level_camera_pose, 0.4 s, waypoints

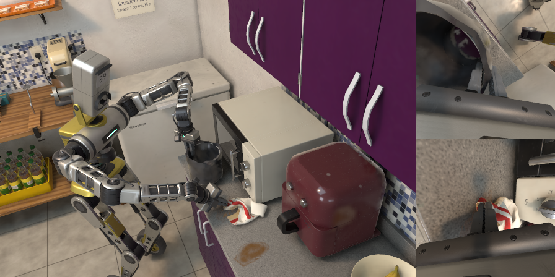R -48 1144 1107, 61 71 35, 61 -70 37, 2. L -187 1040 1341, 4 100 -3, -82 6 57, 15. Camera 1163, -6 59 81, 99 10 0
R488786527561571535561430537002 L453760585504600497418506557015

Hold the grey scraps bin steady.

R479786514565570529563428529004 L453760585504600497418506557012
